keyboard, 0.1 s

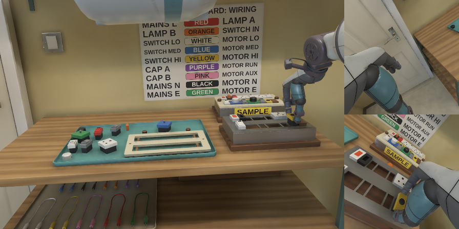R 387 302 910, 1 100 -1, -3 1 100, 24, tips 22 26 153, 22 87 155, 9 56 79. L -793 104 670, 0 100 0, 3 0 -100, 119, tips 21 14 152, 30 -130 154, 6 -130 154. Base. Camera 396, -1 30 95, 100 4 0

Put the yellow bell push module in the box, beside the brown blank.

R> f2 x15
